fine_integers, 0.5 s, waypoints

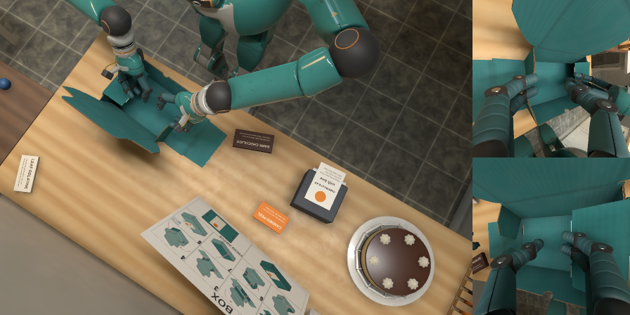R 464 -6 83, 37 29 -88, 0 -95 -31, 26, tips 0 -21 145, 12 23 147, -12 21 147. L 472 118 134, 30 -59 -75, -11 -80 58, 40, tips 0 29 145, 12 -28 147, -12 -28 147. Base. Camera 636 465 1105, -17 -13 -98, -57 82 -1
46427,-606,8279,-27782,836,-5263,2550,0,-2055,14515,1152,2334,14745,-1152,2077,14744,47175,11796,13365,24694,-122,4266,3978,0,2891,14535,1152,-2776,14657,-1152,-2818,14662,0,0,0

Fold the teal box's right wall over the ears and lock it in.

46440,-958,7885,-27663,922,-5340,3077,0,-2078,14521,1151,2034,14645,-1151,3280,14918,47098,11714,13314,24647,160,4180,4790,0,3591,14535,1152,-3476,14656,-1151,-3518,14662,-16,-21,-4
